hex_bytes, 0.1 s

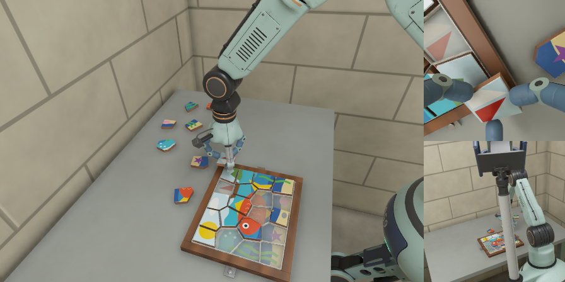R 11 534 556, 0 100 0, -16 0 99, 39, tips 0 -31 133, 21 12 132, -23 13 133. Base. Camera 580, -3 64 77, 100 5 0

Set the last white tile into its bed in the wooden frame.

84D6DD80B800800800D48800800800800800800800800800800800800
